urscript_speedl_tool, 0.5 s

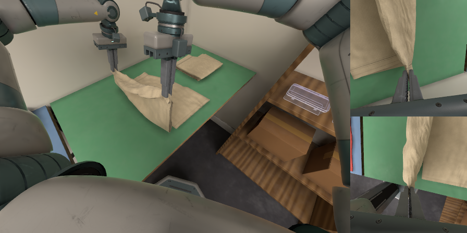R -28 280 296, -10 97 -24, 70 24 67, 4. L -332 381 588, -28 96 -4, -71 -24 -67, 5. Base. Head 14 54. Camera 520, 0 82 58, 100 0 0

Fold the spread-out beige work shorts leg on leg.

speedl(in_tool([0.000, 0.109, 0.018, 0.18, -0.04, -0.01]), a=5) # right
rq_move(255) # right
speedl(in_tool([0.001, -0.058, 0.006, -0.10, -0.06, 0.03]), a=5) # left
rq_move(250) # left
set_base([0.000, 0.000, 0.000])
set_head([0.00, 0.00])
